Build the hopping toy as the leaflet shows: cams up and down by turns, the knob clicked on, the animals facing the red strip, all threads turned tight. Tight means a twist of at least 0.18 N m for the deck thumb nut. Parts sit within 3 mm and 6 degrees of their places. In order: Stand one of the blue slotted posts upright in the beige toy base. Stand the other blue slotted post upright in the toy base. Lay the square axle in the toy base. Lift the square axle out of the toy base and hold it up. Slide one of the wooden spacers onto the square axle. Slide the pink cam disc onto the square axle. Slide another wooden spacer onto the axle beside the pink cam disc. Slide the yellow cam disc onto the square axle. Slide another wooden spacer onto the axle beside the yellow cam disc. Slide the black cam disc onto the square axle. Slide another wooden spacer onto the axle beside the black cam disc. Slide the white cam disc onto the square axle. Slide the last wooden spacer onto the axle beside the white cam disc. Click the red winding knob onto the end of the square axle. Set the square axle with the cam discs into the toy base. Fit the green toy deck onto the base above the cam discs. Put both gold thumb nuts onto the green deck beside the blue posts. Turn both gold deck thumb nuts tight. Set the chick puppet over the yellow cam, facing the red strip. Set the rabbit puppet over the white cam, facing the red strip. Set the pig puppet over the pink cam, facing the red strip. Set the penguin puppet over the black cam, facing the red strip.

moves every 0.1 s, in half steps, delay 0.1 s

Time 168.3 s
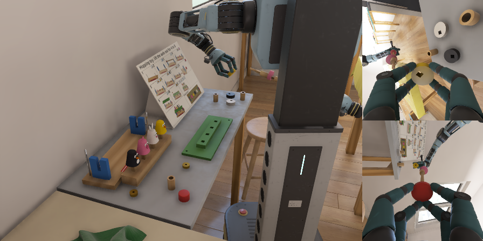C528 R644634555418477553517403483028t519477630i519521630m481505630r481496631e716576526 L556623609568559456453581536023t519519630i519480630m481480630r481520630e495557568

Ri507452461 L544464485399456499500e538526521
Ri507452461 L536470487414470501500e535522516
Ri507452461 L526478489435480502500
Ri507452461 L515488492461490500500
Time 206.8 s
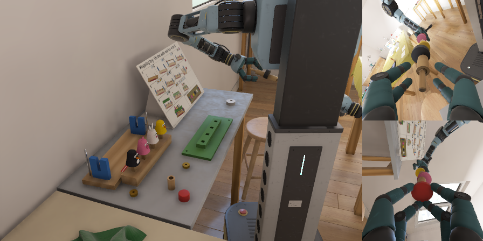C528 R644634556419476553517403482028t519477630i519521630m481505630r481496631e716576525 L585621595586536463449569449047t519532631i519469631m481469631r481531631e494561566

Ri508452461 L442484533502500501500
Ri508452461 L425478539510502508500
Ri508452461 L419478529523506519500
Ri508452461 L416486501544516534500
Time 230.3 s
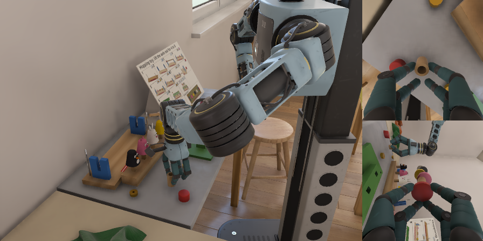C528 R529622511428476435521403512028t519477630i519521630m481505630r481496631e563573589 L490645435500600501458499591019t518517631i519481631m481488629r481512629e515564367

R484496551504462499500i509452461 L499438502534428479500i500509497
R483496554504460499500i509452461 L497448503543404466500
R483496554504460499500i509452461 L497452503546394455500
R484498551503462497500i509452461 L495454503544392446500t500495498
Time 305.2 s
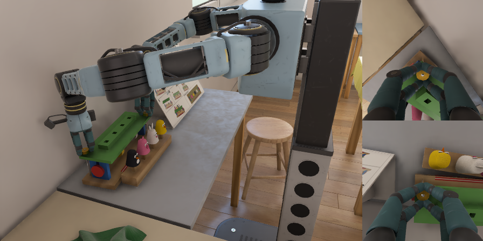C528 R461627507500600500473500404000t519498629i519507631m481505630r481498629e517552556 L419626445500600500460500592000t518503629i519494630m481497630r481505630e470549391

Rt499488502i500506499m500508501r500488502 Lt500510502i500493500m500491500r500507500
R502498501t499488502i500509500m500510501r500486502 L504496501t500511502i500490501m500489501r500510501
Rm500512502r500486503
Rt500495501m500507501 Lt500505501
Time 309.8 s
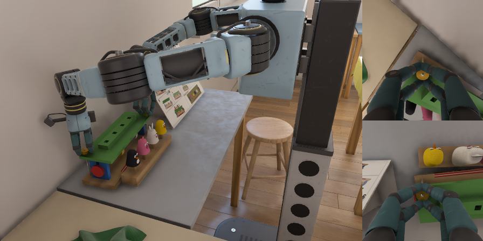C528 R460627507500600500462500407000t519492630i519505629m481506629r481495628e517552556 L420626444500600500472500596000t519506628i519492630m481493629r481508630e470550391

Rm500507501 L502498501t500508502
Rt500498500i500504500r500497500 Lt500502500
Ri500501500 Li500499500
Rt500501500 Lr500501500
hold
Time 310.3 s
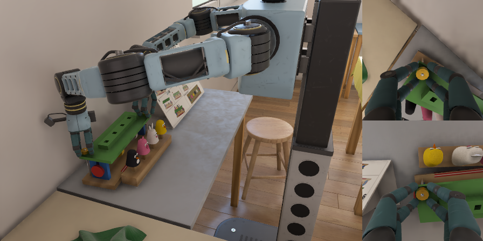C528 R460626507500600500462500407016t519484631i519516631m481516631r481484631e517552556 L420626445500600500472500596015t519516631i519484631m481485631r481515631e470550391

hold
R502498501500458500500r500500501 L502498501500456500500e499494504
R502498501500414500500 L502498501500410500500
R502498501500382500500 L502498501498378500500
R502500501500372500500 L502498501498370500500
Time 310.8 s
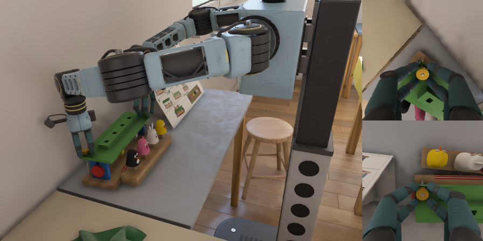C528 R460626507500600500483500401015t519485631i519516631m481516631r481484631e517552556 L420626445500600500451500587015t519516631i519484631m481485631r481516631e470549391

R502500501500370502500 L502498501500370500500
R504500501500370502500 L504498501500368500500
R504498501500370502500 L504498501500368500500e500496502
R504498501500370502500 L504498501500368500500
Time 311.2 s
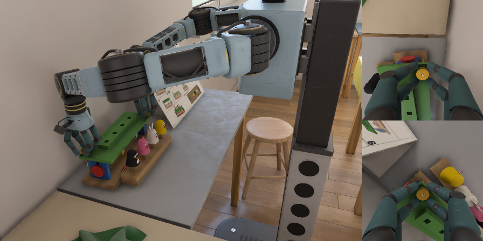C528 R460627507500600500557500418015t519485631i519516631m481516631r481484631e517552556 L420626445500600500403500526015t519516631i519484631m481485631r481516631e470549391

R502498501500370502500 L502498501500368500500
R502498501500370502500 L502498501500368500500
R502498501502372500500 L502498500500368500500
R502500501502372501500t500505500i500495500m500496500r500506500 L502498500500368500500t500496500i500505500m500505500r500495500
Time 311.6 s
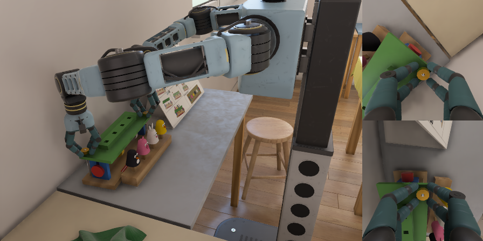C528 R461626507500600500599500483015t519485631i519516631m481516631r481484631e517552556 L420626445500600500414500449015t519516631i519484631m481485631r481516631e470549391

R502500501500370502500 L502498500500368500500
R502498501500370502500t500505500i500495500m500496500r500506500 L502498501500368500500t500496500i500505500m500505500e499496504
R502498501500370500500t500505500i500494500m500496500r500506500 L502498501500368500500t500496500i500505500m500505500r500495500
R502498501500384500500t500505500i500495500m500496500r500506500 L502498501500384500500t500496500i500505500m500505500r500495500
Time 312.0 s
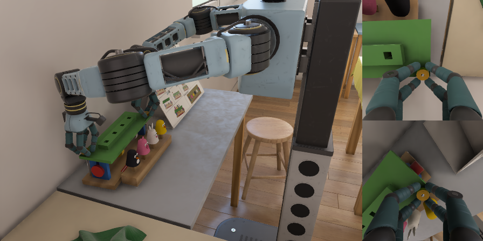C528 R460626507500600500582500558006t519489631i519512631m481512631r481489631e517552556 L420626445500600500477500403007t519512631i519489631m481489631r481511631e470549391

R504500501500458500500t500505500i500494500m500496500r500505500 L502498501500458500500t500496500i500505500m500505500r500495500
R504500501500542500500m500496500r500501499 L504498501500542500500t500496500i500505500m500504500r500495500
R502500501500602500500m500495500 L504498501500602500500i500501500m500502500r500498500
R502498501500624500500t500507497i500489495m500491496r500512495 L504498501500626500500t500486493i500522488m500522488r500478488
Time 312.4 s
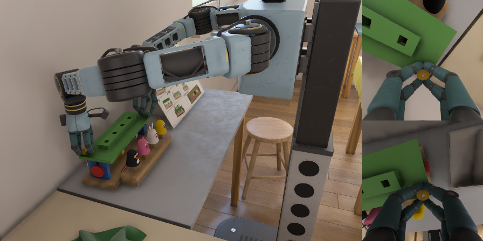C528 R461626507500600500558500582000t519494632i519507632m481509631r481494632e517552556 L419626445500600500512500401000t519508631i519493632m481493632r481508632e470549391

R502498501500628500500t500522487i500469479m500471481r500532479e497494497 L502498501500630500500t500474482i500538469m500538469r500462469
R502498501500630500500t500532476i500456459m500458462r500544460 L502498501500632500500t500467473i500546451m500546451r500454451e498496507
R502498501500630500500t499534472i500454452m500456455r500545453 L504498501498632500500t500468475i500546452m500545453r500454453
R502498501498630500500 L504496501499632502500
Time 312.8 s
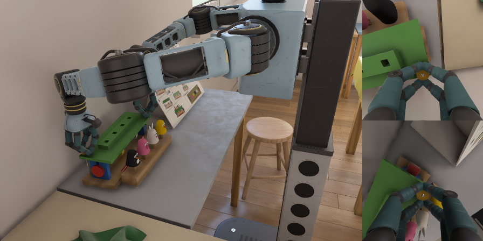C528 R460627507500600500598500520000t519496630i519505631m481506631r481497630e517551556 L419627445500600500439501421000t519504629i519495631m481496630r481505631e470549391

R502498501498630500500t499530475 L504498501500632502500t499470476
R504498501498630500500 L502498501500632500500
R504498501500630498500r500542455 L502498501500632500500
R504498499500630498500 L502496501500632500500t500473479
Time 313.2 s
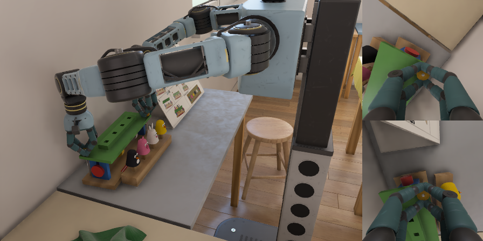C528 R460627507499600500583500444000t519498629i519505631m481505630r481499630e517551556 L420627445500600500401500489000t519501627i519495631m481497630r481505631e470549391

R504498499500630498500i500454451 L502496501500632500500
R502498500500630500500 L504498501500632500500
R502498500500630500500 L504498501500632500500i500546451e499494504
R502498500498622500500t500530476i500454451m500457456 L504498501500626500500t499474480i500546452m500543455r500455454
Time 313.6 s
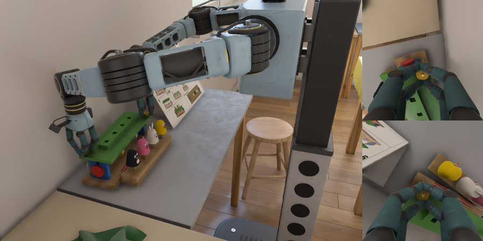C528 R461627507500600500518500402000t519498629i519506632m481506630r481499630e517552556 L419626445500600500423500564000t519501627i519494632m481497630r481505631e470549391

R502498500498586500500t500522484i500462467m500464470r500533470 L502498501500588502500t499482488i500538467m500535470r500463469
Rt499503497i500486490m500487491r500509492 L503498503500546502500t499499499i500515489m500511491r500487491
R502498501500514500500t499489502i500507499m500506500r500489501 Lt500513504i500494498m500491500r500507500
Rt499488503i500509500m500509501r500486502 Lt500514504i500492499m500489501r500510500
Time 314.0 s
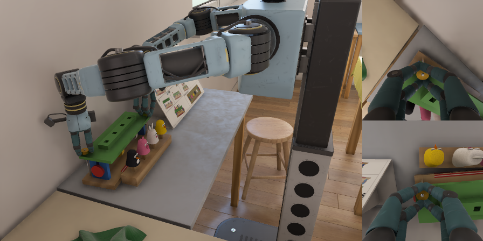C528 R460627507500600500463500407000t519497629i519506631m481506630r481499629e517552556 L420626444500600500470500595000t519501627i519493632m481496630r481506631e470549391

Rm500511502r500485503 L502498501r500509501
Rt500494501r500489502 Lt500506502m500494501
Rt500498500m500503501r500496501
Lt500501500
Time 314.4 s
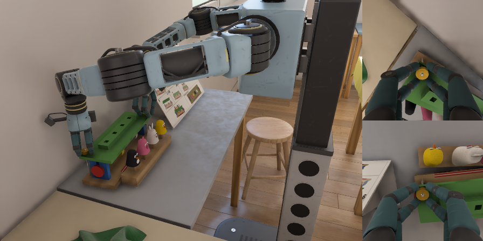C528 R461627507500600500462500408013t518485631i519514631m481515631r481485631e517552556 L420626445500600500472500596013t519515631i519486631m481486631r481514631e470549391

Rr500501500
hold
hold
R502498501500456500500 L502498501500456500500
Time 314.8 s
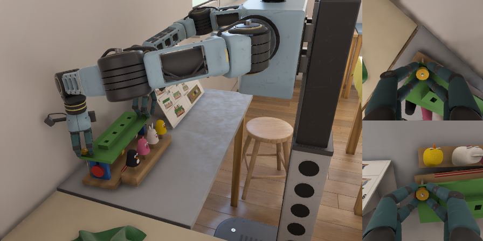C528 R460627507500600500462500408015t519484631i519515631m481516631r481484631e517552556 L420626445500600500472500596015t519516631i519485631m481485631r481515631e470549391

R502498501500412500500 L502498501500410500500
R502498501500382502500 L502498501500380500500
R502498501500374502500 L504498501500370500500
R504498501500372502500 L504498501500368500500
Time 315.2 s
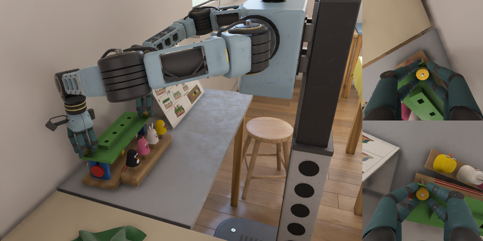C528 R460626507500600500512500401015t519484631i519515631m481516631r481484631e517552556 L419626445500600500428500569015t519516631i519485631m481485631r481515631e470549391

R504498501500370500500 L504498501500368500500
R502500501500370500500 L502498501500368500500e499496504
R502500501500370502500 L502498500500368500500
R502500501500370502500 L502498501500368500500
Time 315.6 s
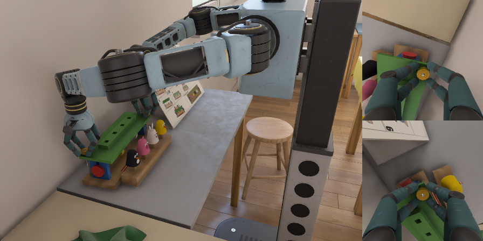C528 R461626507500600500579499438015t519484631i519515631m481516631r481484631e517552556 L420626445500600500400500496015t519516631i519485631m481485631r481515631e470549391

R502498501500370502500 L502498501500368500500
R502498501500370502500 L502498501500368500500
R502498500500370502500t500505500i500494500m500494500r500505500 L502498500500368500500t500495500i500505500m500505500r500495500
R504498499500370502500 L502498500500368500500
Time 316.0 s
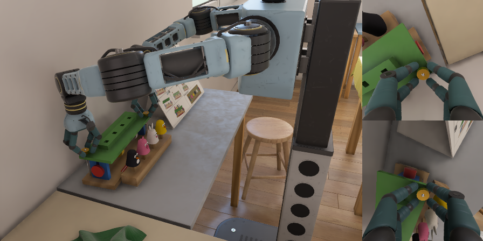C528 R460626507500600500599500512014t519484631i519515631m481516631r481484631e517552556 L420626445500600500433500425014t519516631i519485631m481485631r481515631e470549391

R504500501500370502500t500505500i500494500m500494500r500505500 L504498501500368500500t500495500i500505500m500505500r500495500e499496504
R502500501500370502500t500505500i500494500m500494500r500505500 L504498501500368500500t500495500i500505500m500505500r500495500
R502500501500386502500t500505500i500494500m500494500r500505500 L502498501500384500500t500495500i500505500m500505500r500495500
R502498501500458500500t500505500m500495500r500505500 L502498501500458500500t500495500i500505500m500505500r500495500
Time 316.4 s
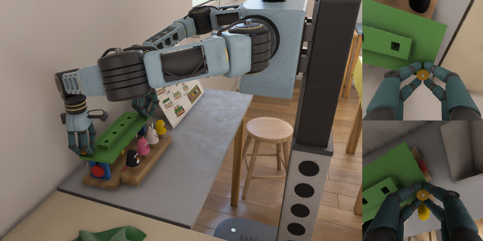C528 R460626507500600500561500579000t519491631i519508632m481508632r481491631e517551556 L420626445500600500507500400001t519509631i519491631m481491631r481509631e470548391

R502498501500542500500t500507497i500489495m500489495r500510496 L504498501500542500500t500497499i500505498m500505498r500495498
R502498501500600500500t500521487i500468478m500469479r500531480 L504498501500602500500t500483491i500524486m500525486r500476486
R502500501500624500500t500532476i500456458m500456459r500543460 L504498501500626500500t499475483i500537472m500537472r500463472
R502498501500628500500t500534473i500453451m500455452r500545454 L502498501500632500500t499470478i500541463m500541463r500459463
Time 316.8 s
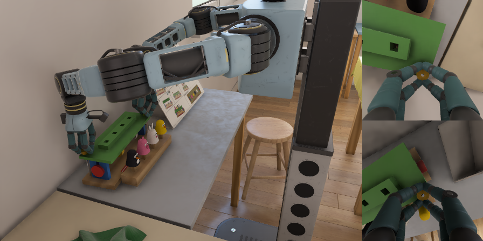C528 R460627507500600500577500564000t519495630i519505631m481503630r481496630e517552556 L419626445500600500484500401000t519505630i519495630m481497630r481503630e470549391

R502498501500630500500t500532474i500455452m500457454e500498498 L504498501500632500500t499471477i500542459m500541459r500459459
R502498501500630500500t500530476 L504498501500632500500t500470476i500543456m500542456r500458456e496496507
R502498501498630499500t500529477i500454451 L504498501500632500500
R502498501498630499500 L502496501500632500500i500543455
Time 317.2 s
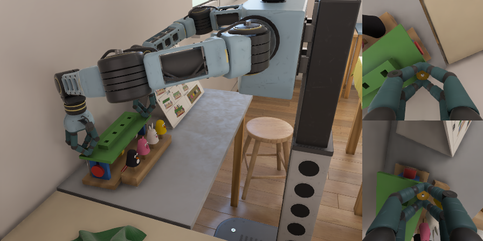C528 R460627507500600500600500490000t519498628i519505632m481503630r481496630e517552556 L419627445500600500418500443000t519503629i519496630m481497630r481504630e470549391

R504498501500630498500 L504496501500632500500
R504498501500630500500 L504498501500632500500t499472478m500543455
R504498501500630500500r500542456e500496498 L504498501500632502500
R502498501500630500500t499527479 L504498501500632502500i500544453
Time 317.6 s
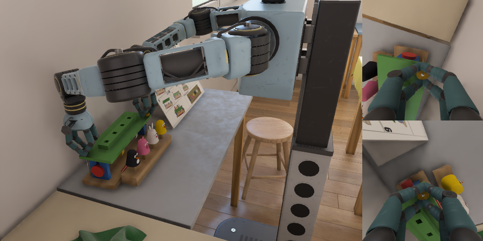C528 R461627507500600500563500422000t519500627i519505632m481503630r481497630e517552556 L419626445501600500402501519000t519501627i519495631m481496630r481504630e470549391

R502498500498630499500 L502498501500632502500i500545453r500456455
R502498500498630499500m500456453 L502498501500632500500
R502498501500622500500m500456454 L502498501500624500500t499473479m500543456r500457456
R502500501500586500500t499518488i500461466m500464469r500534471 L502498501500588500500t499481487i500537468m500535470r500465470
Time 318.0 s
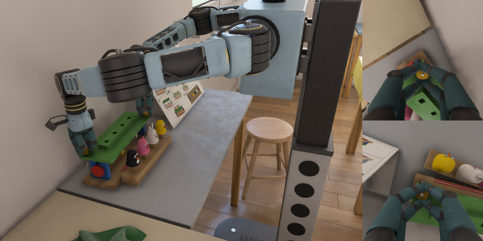C528 R461626507500600500490500401000t519500627i519506632m481504631r481497630e517552556 L420626445500600500445500584000t519501627i519494632m481496630r481505630e470549391

R502500501500544500500t499500499i500485489m500488491r500511492 L502498501500546500500t499499499i500514490m500511492r500488492
Rt499486504i500506498m500508499r500491501 Lt500513503i500494498m500491500r500508500
Rt500485504i500508498m500511500r500487502 Lt500514504i500492500m500489501r500510501
Ri500507499 Lt500511503i500493500
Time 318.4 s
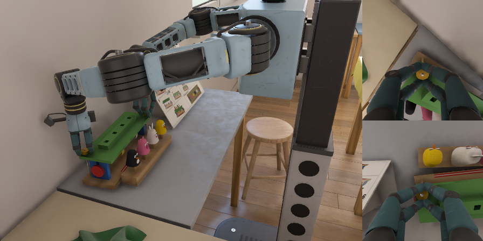C528 R460626507500600500462500408000t519495628i519510631m481508630r481494629e517552556 L419626445500600500472500596000t519507629i519491630m481492630r481508630e470549391

Rt500492502r500491502 Lt500506501i500495501
Rt500497501r500496501 Lt500502500
Rt500499500r500499500
Rt500501500
hold
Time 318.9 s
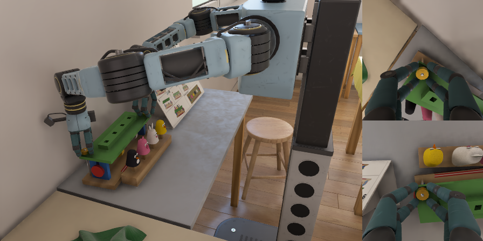C528 R460626507500600500462500407015t519484631i519515631m481516631r481484631e517552556 L419626445500600500472500596014t519516631i519485631m481485631r481515631e470549391

hold
R502498501500456500500 L504498501500456500500
R502498501500414502500 L504498501500410500500e496496507
R502498501500382502500 L504500501500378500500
R502500501500374502500 L502498501498370500500
